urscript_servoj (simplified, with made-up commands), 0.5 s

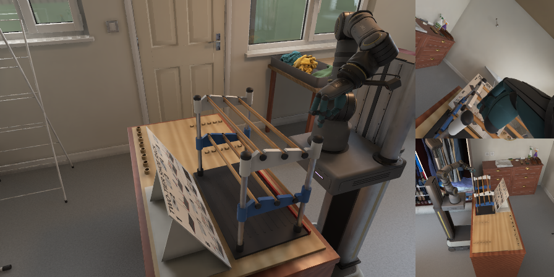R joints -59 -25 0 123 -49 57 77, 329 229 399, 25 8 -97, 97 1 25, 0, tips 18 37 67, 15 40 105, 5 36 63. Torso joints 588. Base. Camera 759 690 704, -25 -82 -51, -95 31 -2
servoj([-1.0293, -0.4349, -0.0037, 2.1395, -0.8498, 0.9962, 1.3476])
rq_move(255)
set_thumb([0.018, 0.037, 0.067])
set_index([0.015, 0.040, 0.105])
set_middle([0.005, 0.036, 0.063])
set_torso([0.588])
set_base([0.000, 0.000, 0.0000])

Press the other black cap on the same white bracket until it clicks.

servoj([-1.0085, -0.4300, 0.0129, 2.2297, -0.8904, 0.9233, 1.4240])
set_index([0.015, 0.040, 0.104])
set_middle([0.005, 0.036, 0.062])
